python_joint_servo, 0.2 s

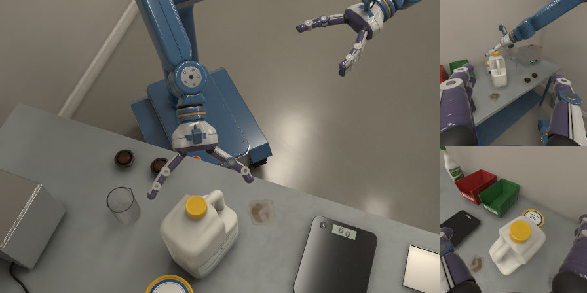R joints 142 -9 85 91 16 9, 789 -222 1185, 82 -25 -51, -22 -97 13, 126, tips 0 -102 126, 12 103 128, -12 103 128. L joints 143 24 83 62 -81 -33, 612 156 1260, 13 -98 -17, -99 -13 -4, 126, tips 0 75 145, 12 -74 147, -12 -74 147. Torso joints 767. Camera 1165 -308 2036, -47 17 -87, 41 91 -5
right.servo_j([2.485, -0.163, 1.487, 1.590, 0.272, 0.151])
right.gripper.move(0.126)
right.move_thumb(0.000, -0.102, 0.126)
right.move_index(0.012, 0.103, 0.128)
right.move_middle(-0.012, 0.103, 0.128)
left.servo_j([2.504, 0.424, 1.454, 1.074, -1.417, -0.572])
left.gripper.move(0.126)
left.move_thumb(0.000, 0.075, 0.145)
left.move_index(0.012, -0.074, 0.147)
left.move_middle(-0.012, -0.074, 0.147)
torso.move(0.767)

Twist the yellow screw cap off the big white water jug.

right.servo_j([2.471, -0.182, 1.491, 1.654, 0.322, 0.178])
right.move_thumb(0.000, -0.102, 0.125)
